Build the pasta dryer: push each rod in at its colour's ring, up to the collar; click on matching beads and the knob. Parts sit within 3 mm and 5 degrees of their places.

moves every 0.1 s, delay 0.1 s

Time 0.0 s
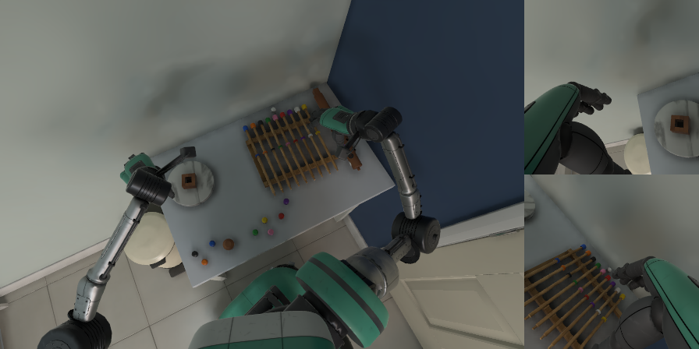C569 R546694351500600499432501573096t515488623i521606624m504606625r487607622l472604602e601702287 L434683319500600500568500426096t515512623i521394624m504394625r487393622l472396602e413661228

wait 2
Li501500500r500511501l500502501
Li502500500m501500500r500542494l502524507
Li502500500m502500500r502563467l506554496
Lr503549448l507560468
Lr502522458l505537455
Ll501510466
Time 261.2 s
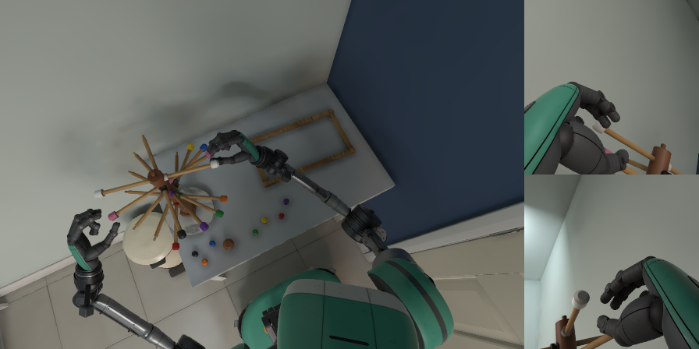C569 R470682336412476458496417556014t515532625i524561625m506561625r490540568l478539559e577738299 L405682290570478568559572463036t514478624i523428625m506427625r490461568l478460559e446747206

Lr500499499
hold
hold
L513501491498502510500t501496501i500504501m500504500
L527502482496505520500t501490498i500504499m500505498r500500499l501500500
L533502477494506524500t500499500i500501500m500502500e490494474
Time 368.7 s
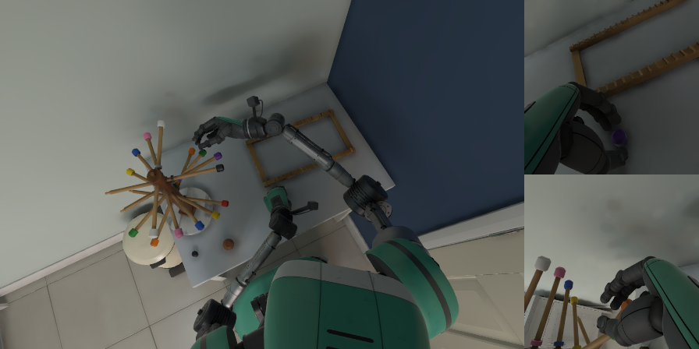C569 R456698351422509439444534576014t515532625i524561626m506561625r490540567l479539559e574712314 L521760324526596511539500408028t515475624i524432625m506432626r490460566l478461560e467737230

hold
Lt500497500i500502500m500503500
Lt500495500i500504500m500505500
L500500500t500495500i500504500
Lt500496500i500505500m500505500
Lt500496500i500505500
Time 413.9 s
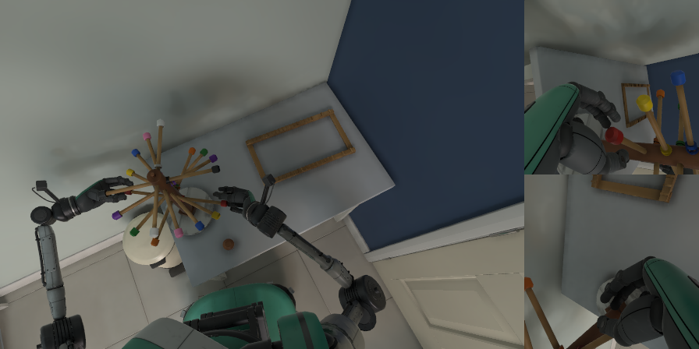C569 R469720319406521526531584545014t515532625i524561626m506561625r490540566l479539559e567722246 L399717321600496492491450414035t515478625i524428625m506428625r491459565l479462558e372719222

R502495499500500496500 L507496505500493506500l500500501
R502496499 L509495506501491507500
L509495506501491508500
L509495507501491508500l500499501
L509495506501491507500
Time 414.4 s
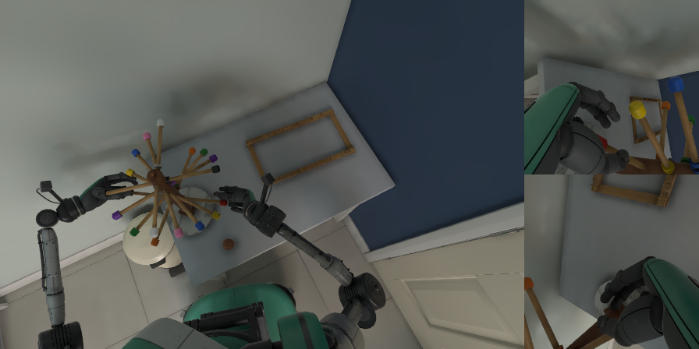C569 R470718319407524526534583545014t515532625i524561626m506561625r490540566l479539559e567721248 L403716324600507505508450414036t515479624i524428625m506428625r491459566l479462559e371720218

R497500500 L509497503501494504500
R494500500 L508498500e497499496
R492500501 L508500499
R490500501 L511501497r499501501
R488500500500500500500 L513501497r499501502
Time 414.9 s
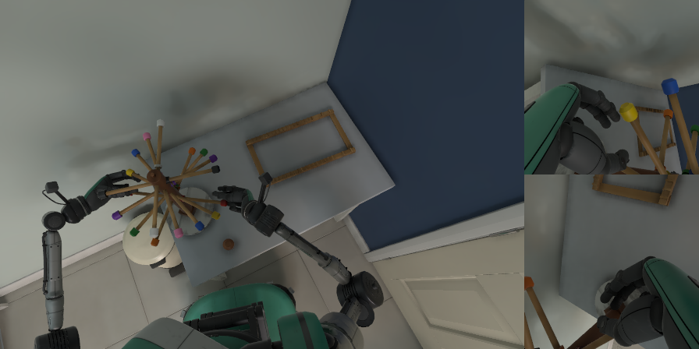C569 R469719320407525526534583545014t515532625i524561626m506561625r490541563l479539559e566722249 L406715326598513513517452414036t515479624i524428625m506428625r490459563l479461560e369719216

R487499500r500500504 L515501497r499500503
R487499500r500500504 L515501497r500500504
R489499499r500500505
R492499499r500499506 L511500499r500501506
R496499499r500499507 L507499500r500502507
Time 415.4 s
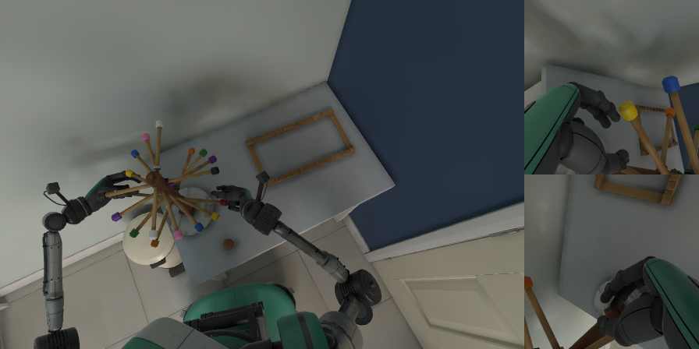C569 R468719320407526525535582545014t515532625i524561626m506561625r490542560l479539559e565722250 L406715325598514512518453414036t515479624i524428625m506428625r490458560l479461559e369719215

R498499499r500498507 L504500500r500502507
R499499500r500499507 L501500500r500501507
R499499500r500499507 L501500500r500501507
Rr500498507 L501500500r500501507
R499499500 L501501500
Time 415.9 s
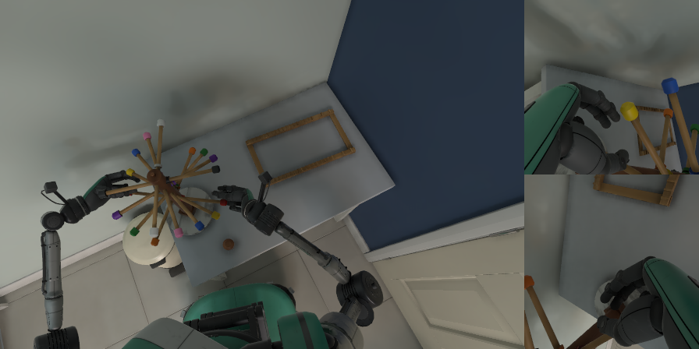C569 R469719320407525525534583545014t515532625i524561626m506561625r490540566l479539559e566722249 L405715326598513512517452414036t515479624i524428625m506428625r490460567l479461560e369719216

R499500500
Rr500500504 L502501500r501501504
R499500500r500501502 L501501500
R503500499 L496500501
R509500498r500501501 L489500502
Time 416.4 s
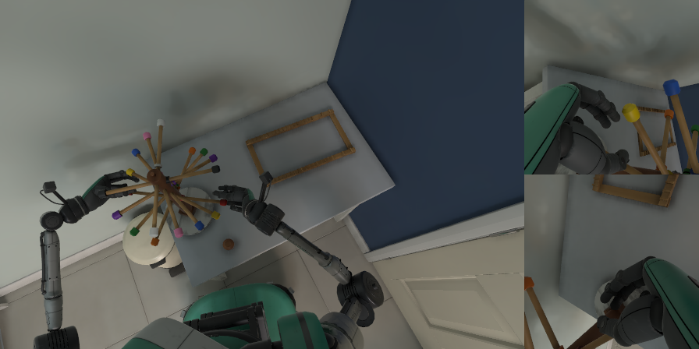C569 R470718320407525526534583545014t515532625i524561626m506561625r490539570l479539559e566722249 L404715326598513512517452414036t515479624i524428625m506428625r491462571l479461560e369719216

R518500498r500501498e517491491 L477500503r500499498
R523499497r500501497 L470499503r499499496
R516500498r500501497 L479499502r499499496
R506500499r500500498 L492499500r499499496
Rr500500498 L499500500r500500498
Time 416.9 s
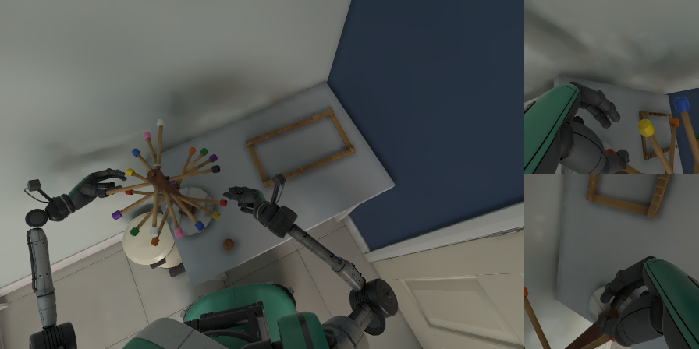C569 R477719319407525526534583545014t515532625i524561626m506561625r490541567l479539559e573718244 L394715327599512512516452414036t515479624i524428625m506428625r490461568l479461560e368717218

Lr500499499
L502503498500501501500t500503500i500497500m500497500
L509516487503506503500t500509500i500491500m500491500
L517529476506511505500
L522535469507513506500
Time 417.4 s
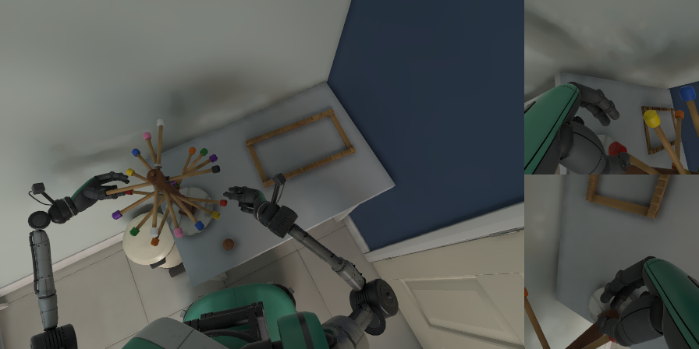C569 R477719319407525526534583544014t515532625i524561626m506561625r490540566l479539559e573718244 L397720324599515507513455412047t515484624i524422625m506422626r490460566l479461560e368718217

L523534467508514507500
L524533466509514508500
L525532465510514508500
L526530464510514509500
L527527464511515510500
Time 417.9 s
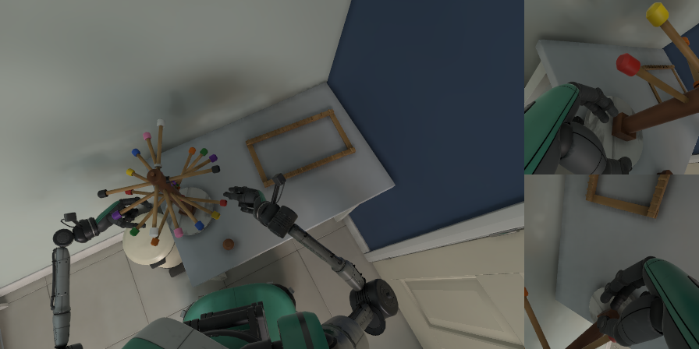C569 R477719319407525526534583544014t515532625i524561626m506561625r490540566l479539559e573718244 L409738305595529487495471405054t515487624i524419625m506419625r490460566l479461560e372724205

L528525464512515512500
L530523463513514513500
L533520464514514514500
L535516466515514515500
L537512470516514517500
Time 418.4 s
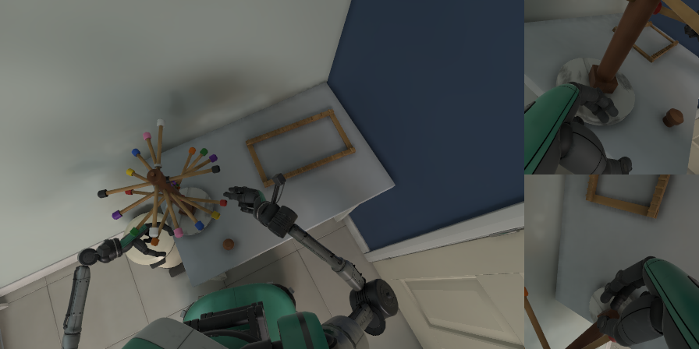C569 R477719319407525526534583545014t515532625i524561626m506561625r490540566l479539559e573718244 L424751285580555474475490404054t515488624i524419625m506419625r490460566l479461560e374726192

L538508474516513517500
L539503480515511518500
L540499485514510519500
L542493493514510519500
L544489500514509520500
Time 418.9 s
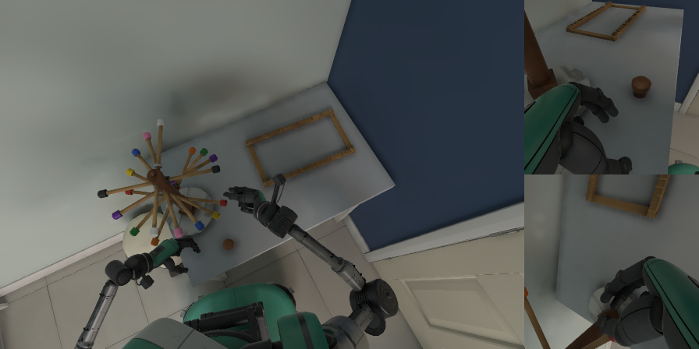C569 R477719319407525526534583545014t515532625i524561626m506561625r490540566l479539559e573718244 L444755274551584479455505411054t515488624i524419625m506419625r490460566l479461560e374725186

L545485509513508521500
L545482516512506522500
L544479523511505522500
L541479526509504521500
L530491521506503515500
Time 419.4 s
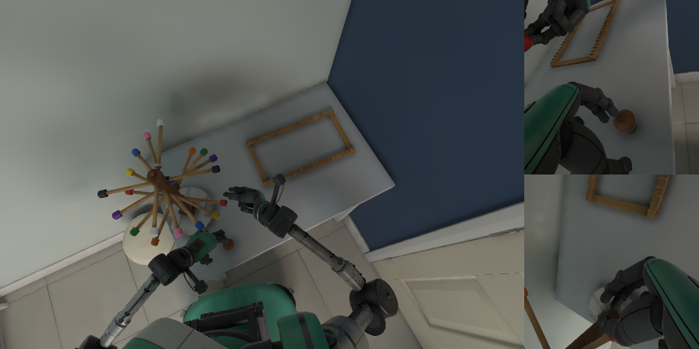C569 R477719319407525526534583544014t515532625i524561626m506561625r490540566l479539559e573718244 L466747282513599495442503418054t515488624i524419625m506419625r490460566l479461560e386733208

L517505513504502508500
L506509505502501503500
L500503501501500501500
hold
L500500500
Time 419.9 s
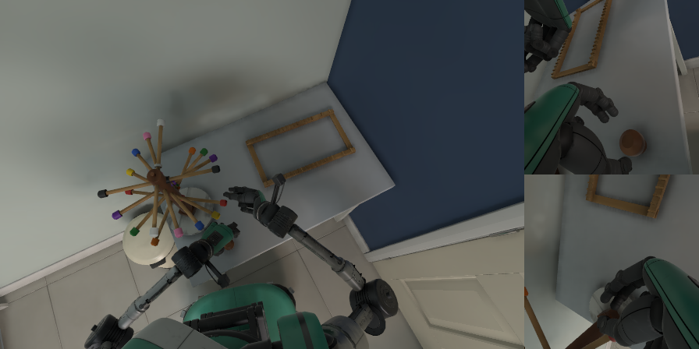C569 R477719319407525526534583545014t515532625i524561626m506561625r490540566l479539559e573718244 L472747287501600500440500420054t515488624i524419625m506419625r490460566l479461560e395733221

L500502500
L500513500
L500524500
L500527500
L500524499
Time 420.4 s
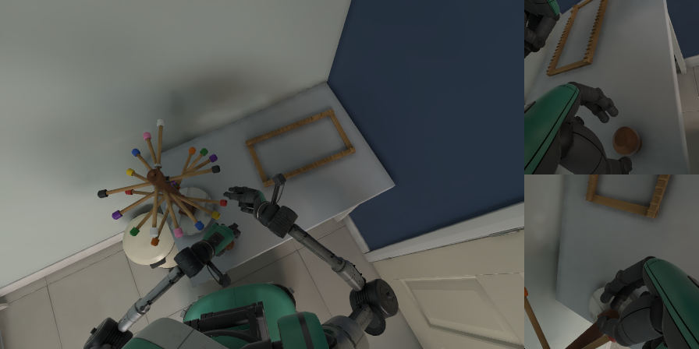C569 R477719319407525526534583544014t515532625i524561626m506561625r490540566l479539559e573718244 L472754287501600499440500420054t515488624i524419625m506419625r490460566l479461560e395734218

L500514499
L500505499
hold
hold
Lt500496500i500503500m500503500
Lt500491500i500509500m500509500
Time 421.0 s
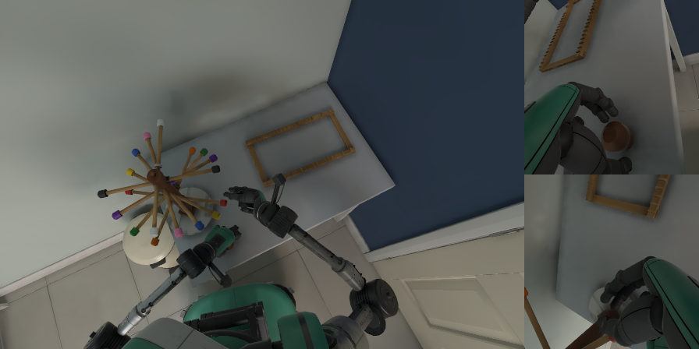C569 R477719319407525526534583545014t515532625i524561626m506561625r490540566l479539559e573718244 L472759287501600500440500420054t515488624i524419625m506419625r490460566l479461560e394735216

Lt500498500i500502500m500502500
Lt501488498i499505499m500505498r500500498l500500499
Lt500499500i500502500m500503500r500500499l500501500
Lt500497500i500504500m500504500
Lt500499501i500503501m500504501r500500501
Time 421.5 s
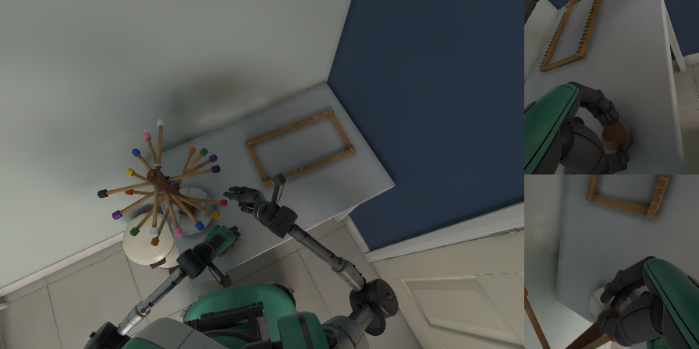C569 R477719319407525526534583544014t515532625i524561626m506561625r490540566l479539559e573718244 L472759287501600500440500420036t515477623i523426625m506426625r490460565l479461559e394735216

Lt500499500i500502500m500501500
Lt501482496i499508498m500508497r500500499l500499499
Lt503467489i498515496m499516494r500500497l501500497
Lt504463486i498517495m499518493l501499497
Lt504466487i498518495m500518493r500500497
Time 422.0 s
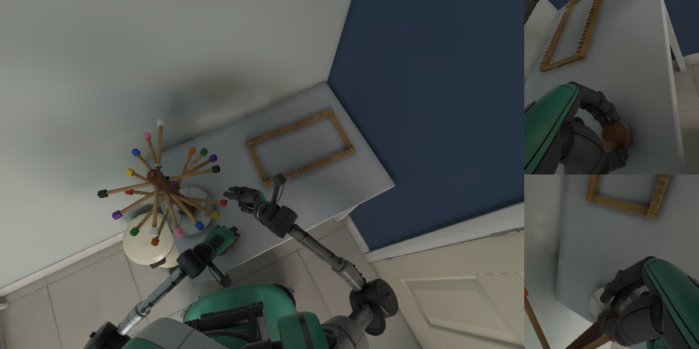C569 R477719319407525526534583544014t515532625i524561626m506561625r490540566l479539559e573718244 L472759287501600500440500420030t515475624i523430625m506429625r490460564l479461558e394735216

Lt503470489i498516496m500517494r500500497l501499497
Lt502475492i499513497m500514496
Lt501480494i499510498m500511497r500500497l500500498
Lt501485496i499508498m500509497r500499497l500500498
Lt500490498i499505499m500507498l500500498
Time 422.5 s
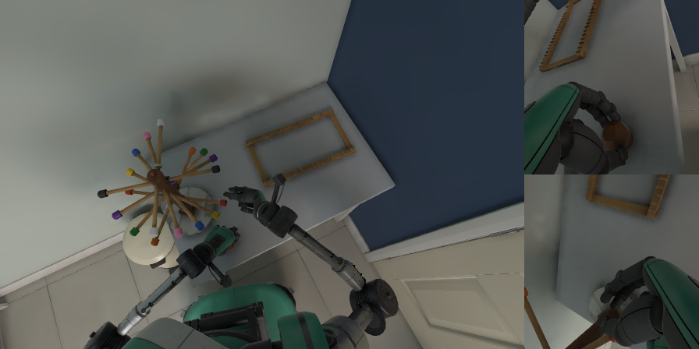C569 R477719319407525526534583545014t515532625i524561626m506561625r490540566l479539559e573718244 L472759287501600500440500420031t515475624i524430625m506429625r490460560l479460554e394735216

Lt500493499i499504500m500505499r500499498l500499498
Lt500493499i499503500r500499498
Ll500499499
Lr499499499l500499499
L500497500t501493499m500504499r499498499
L500493500t501494499i500502499r500499500
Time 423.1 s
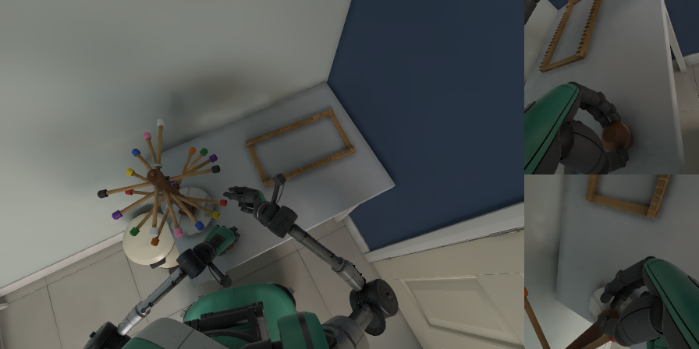C569 R477719319407525526534583544014t515532625i524561626m506561625r490540566l479539559e573718244 L472759287501600500440500420032t515477624i524430626m506429625r490458556l478458551e394735216

L500484500l500500501
L500478500t500494499m500503499r500500501
L500483500t500492498i499503500m500504499
Lt500489497i499505499m500506498
Lt500488497r500500499l501500499
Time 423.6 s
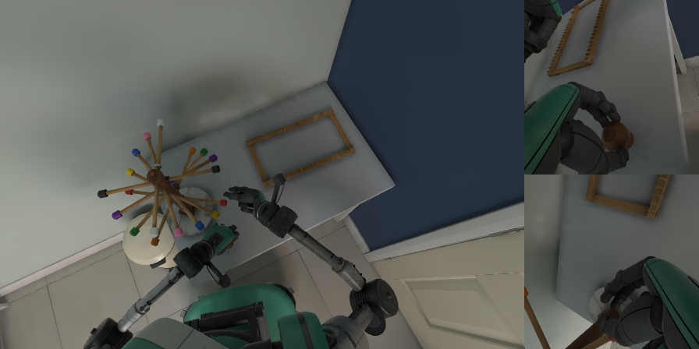C569 R477719319407525526534583545014t515532625i524561626m506561625r490540566l479539559e573718244 L472751287501600500440500420032t515476624i524429625m506429625r490457557l478458552e395734218

Lt500488497i499506499m500507498
R504499500 L501496501502500500500t501485497i499507499m500508498
R521495504501498503500 L509479503510499503500t501484496r500499499
R541490508502496506500 L517461505520498506500t501485496
R552488510503493508500 L521451505525497508500t501487497i499506498
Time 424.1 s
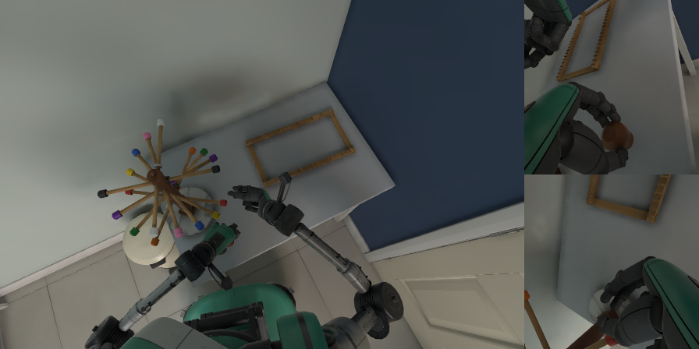C569 R483717320406522524531583546014t515532625i524561626m506561625r490540566l479539559e576717242 L474746288498600509441507420031t515476624i524430625m506429626r490457556l478458551e396734220

R553488510505491508500 L521449505526497508500t501488498m500507498
R548490510508487509500e509496476 L521449507525498508500t501489498i499505499
R540491508510483510500 L520450508525499507500
R526493503512480510500 L519451508525501506500m500506498
R511494498514479509500 L518451508524502506500
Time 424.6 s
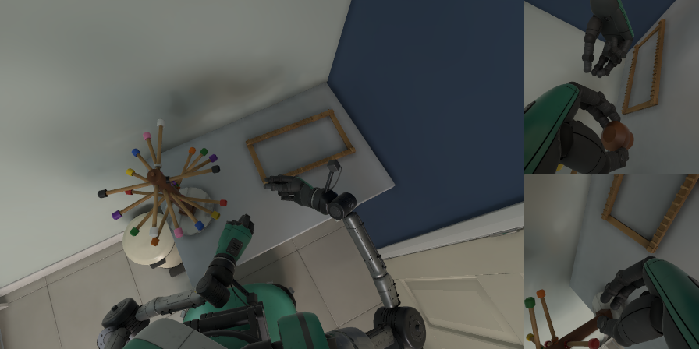C569 R507711323400504503505580560014t515532625i524561626m506561625r490540566l479539559e585711230 L485719293485584553441535427032t515476624i523430625m506430626r490457556l478458551e406731231

R496494494515479508500 L517451509523504506500t500490498i500504499
R486493491515479507500 L516450509522505505500m500505498
R479491488515480508500 L515450510521506504500t500491498e504481525
R475487486516481509500 L515451510520507504500
R473482485517482510500 L514451511519509504500t500490497
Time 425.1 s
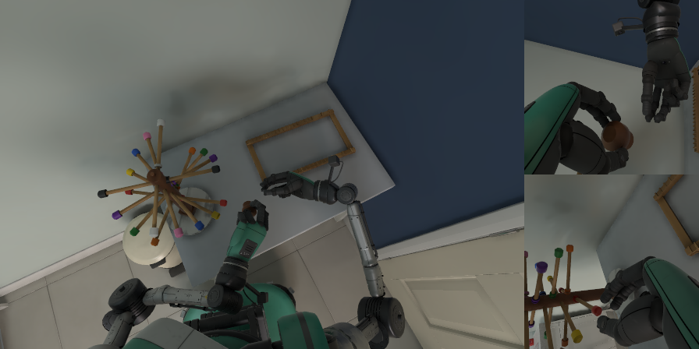C569 R503707317407493465468559574014t515532625i524561626m506561625r490540566l479539559e577718235 L494691299484554583432555451032t515476624i524430625m506430625r490457556l478458551e412723244

R472476484517483511500 L514449511518510504500t500488497i499505499m500506498
R472469482516485512500 L513449510516511504500t501486497m500507498e496475521
R475465482516487513500 L512449510514512504500t501483496i499507498m500509497e493472521
R480465484515490513500 L511449510512514505500t501482495i499508498e491470520
R485467486512493512500 L511448509510515505500e491467520
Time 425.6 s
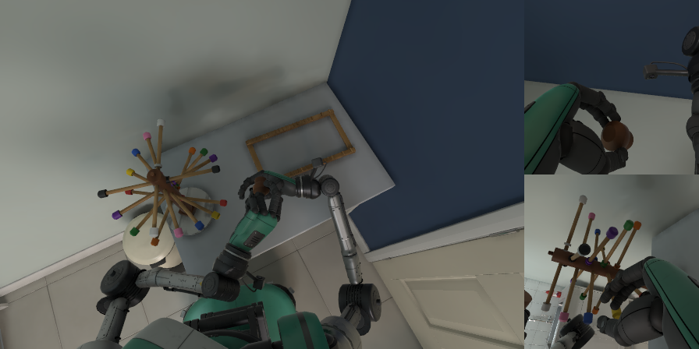C569 R489692307422490438437526574014t515532625i524561626m506561625r490540566l479539559e566724243 L502663305498527596421559482031t515476624i524430625m506430625r490457556l478458551e411711256

R490471489509495510500 L510447509507516505500t501483496e489462520
R493476492507496508500 L509447509504518506500e486453519
R496487495504498505500 L507448507498520507500e476436518
L503452505492521507500e469423512
L496464503485519506500e468429502
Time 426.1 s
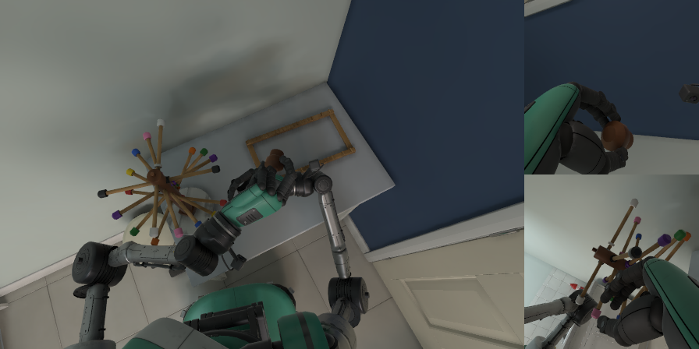C569 R485680303429488431430506571014t515532625i524561626m506561625r490540566l479539559e559727248 L508636309526522594414550512031t515476624i524430625m506430625r490457556l478458551e405687266

R500499500 L489479502479516505500e476449496
L483496502475511504500t502484497i499507499e482473494
L477509503474508503500
L471518505474505504500
L466525507473502504500t501487497i499506499m500507498
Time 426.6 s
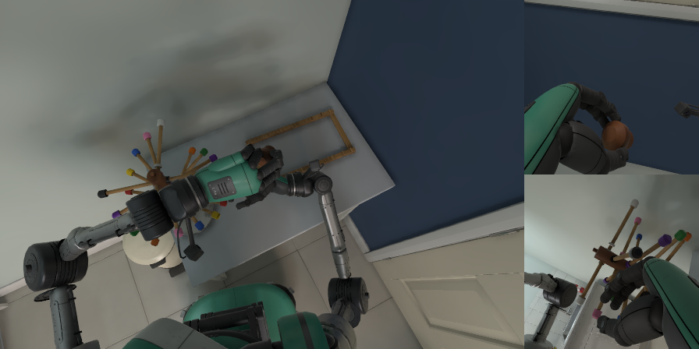C569 R485680303429488431430506571014t515532625i524561626m506561625r490540566l479539559e559727247 L501633310542558570413548513031t515476624i524430625m506430625r490457556l478458551e393664265

L462528509473499505500t500490497i499504499m500506498
L458529511474497505500t500492498i499503499m500505499
L455527511475495506500t500493498m501504499
L453524511477494506500t500490498i499504499m500505499
L451520511479492507500t501486497i499506499m500507498
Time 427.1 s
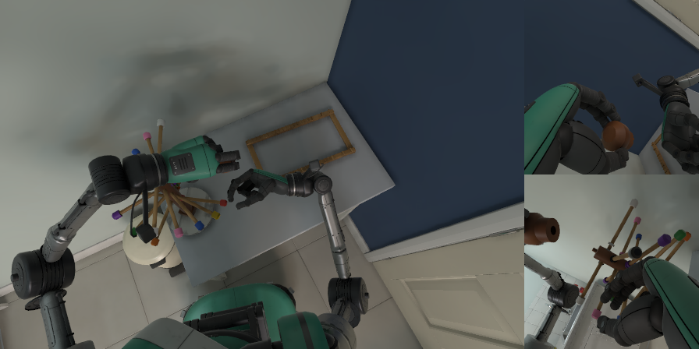C569 R485680303429488431430507571014t515532625i524561626m506561625r490540566l479539559e559727247 L479649314533587537409540488032t515477624i524430625m506429625r490457556l478458551e385668262

L449516510480491508500t501483496i499507499m500509497
L448510508482489510500
L447504505484487511500t501485496e486482490
L447497501486485512500t501486497m500508498e486478489
L450493498488484512500t501487497i499506499e488479489
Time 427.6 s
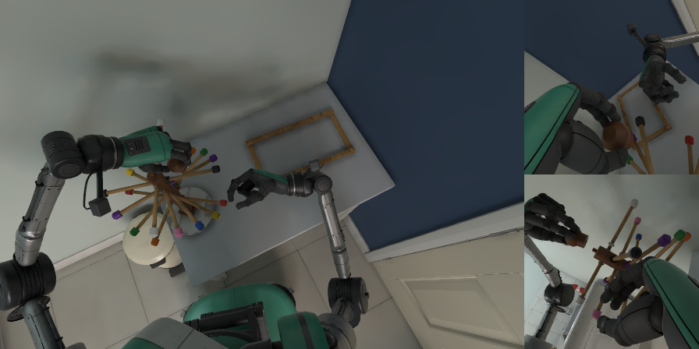C569 R485680303429488431430507571014t515532625i524561626m506561625r490540566l479539559e559727247 L450655317514598510410517460031t515476624i524430625m506429625r490457556l478458551e377664257

L464501498492488509500t501488497m500507498
L480509499496493505500i499505499
L492510499t500490498m500506498
L497504500500499502500i499504499
hold
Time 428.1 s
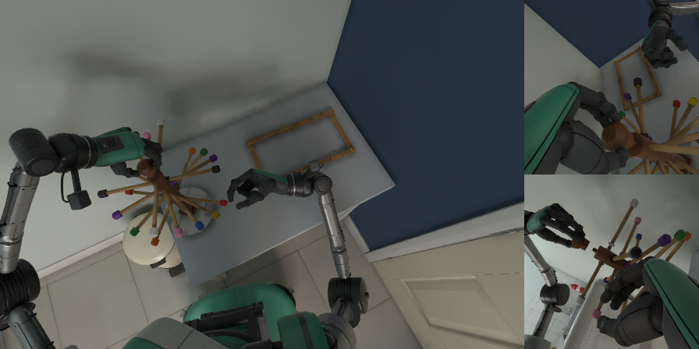C569 R485680303429488431430507571014t515532625i524561626m506561625r490540566l479539559e559727248 L436657316502600501416503446032t515476624i524430625m506429625r490457556l478458551e372660253

Lt501490498
L501499499
hold
Lt501489498
L500499499
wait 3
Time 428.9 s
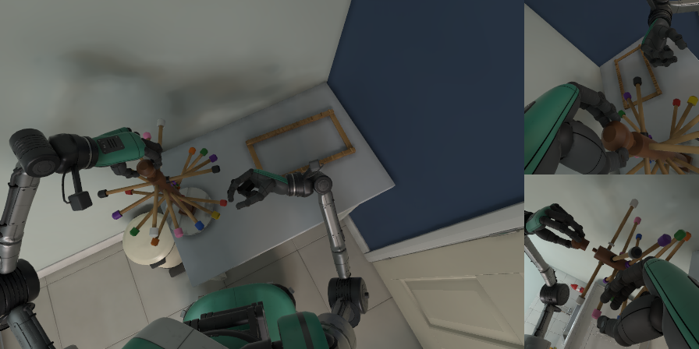C569 R485680303429488431430507571014t515532625i524561626m506561625r490540566l479539559e559727248 L436657316501600502416502445032t515476624i524430625m506429625r490457556l478458551e372660253

L500502500
L500505500500500499500
L500506500
L500506500
L500507500499500500500
L500508500
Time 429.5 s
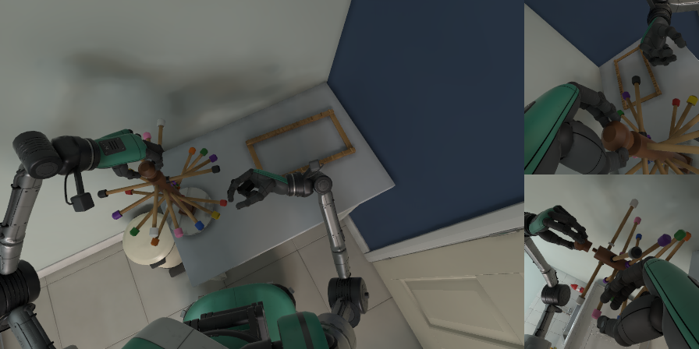C569 R485680303429488431430507571014t515532625i524561626m506561625r490540566l479539559e559727248 L436659316502600502416502446032t515476624i524430625m506429625r490457556l478458551e371662253

L500508500
L500508500
L500506500
hold
hold
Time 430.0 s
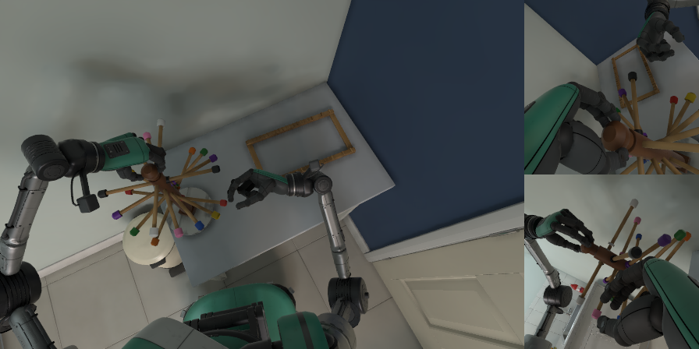C569 R485680303429488431430507571014t515532625i524561626m506561625r490540566l479539559e559727248 L436663316502600501416502445032t515476624i524430625m506429625r490457556l478458551e370664252

Lt500492498i499503499m500504498
Lt500497500i500501500m500502500
Lt500501500i500499500m500499500
Lt500501500i500499500m500499500
Lt500502500i500498500m500498500
Lt500502500i500497500m500498500
Lt500506500i500495500m500495500r500501501l500501501
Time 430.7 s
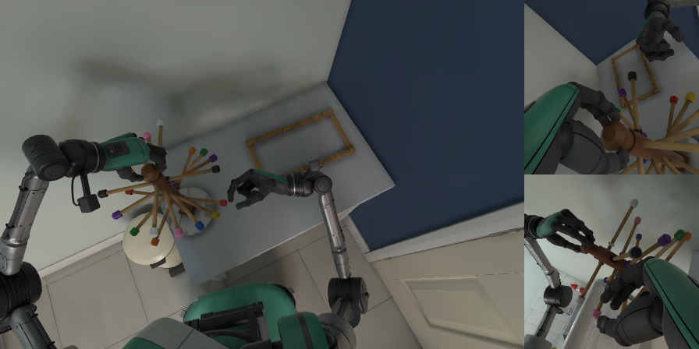C569 R485680303429488431430507571014t515532625i524561626m506561625r490540566l479539559e559727248 L436664316502600501416502446036t515479624i524428625m506427625r490457556l478458551e370664252

Lt500509500i500492500m500492500r500500503
Lr500502506l500502505
Lr500501503l500501504
Lr500503504l501502504
Lr500502504l501501503
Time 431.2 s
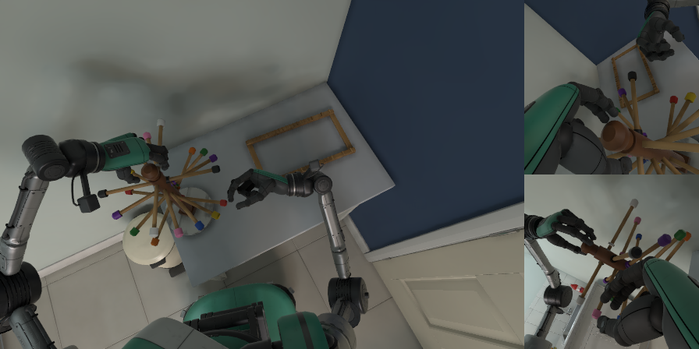C569 R485680303429488431430507571014t515532625i524561626m506561625r490540566l479539559e559727248 L436664316502600501416502446053t515487624i524419625m506419625r490459561l478460555e370664252

L501500499501500499500
L503502496503500496500l500500502
L506504494505500492500r500499501
L507505493506500490500r500499501
L508506492506500490500l500499501
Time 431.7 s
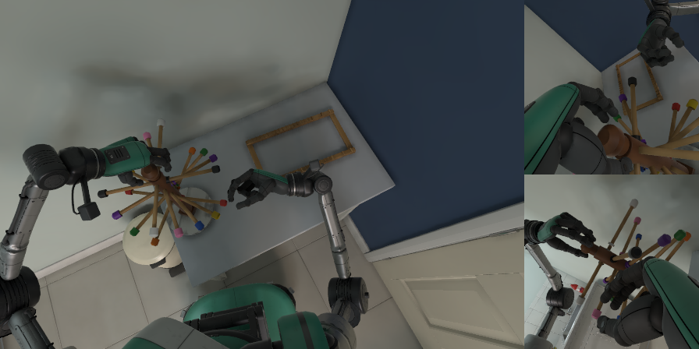C569 R485680303429488431430507571014t515532625i524561626m506561625r490540566l479539559e559727248 L439665315509599506417511446054t515488624i524419625m506419625r490460565l479462559e368667250

L508506492506500490500r500500501
L507506493505501490500
L504507496503501493500
L502508499
L501509500
